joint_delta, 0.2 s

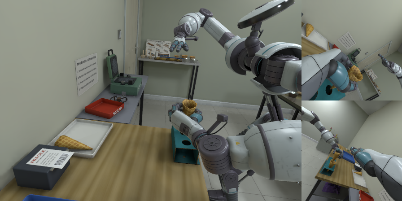R joints -13 131 54 130 141 -15 -31, 540 23 316, 10 39 -92, 22 89 40, 35, tips 72 128 92, 38 177 119, 6 190 126. L joints 114 98 -107 110 5 59 154, 498 388 190, -28 -96 -3, -96 28 0, 46, tips 20 -25 154, 30 -92 155, 6 -89 154. Torso joints 401. Base. Camera 626 1049 494, 4 -92 -39, -99 -7 7

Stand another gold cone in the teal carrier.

Rt500500500i500500500m500500500 L477484481484518506458485t501495499i500505499m500500500 B500500500
